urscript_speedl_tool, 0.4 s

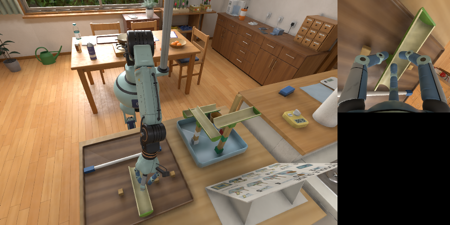R -68 708 294, -14 93 -34, -91 -26 -33, 28, tips 0 -22 147, 19 11 146, -19 11 147. Base. Camera 773, 3 70 72, 100 -5 0

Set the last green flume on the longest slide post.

speedl(in_tool([0.000, -0.001, 0.003, 0.00, 0.00, 0.00]), a=5)
rq_move(221)
set_thumb([0.000, 0.013, 0.000])
set_index([-0.009, -0.006, 0.000])
set_middle([0.013, -0.008, 0.000])
set_base([0.000, 0.000, 0.000])
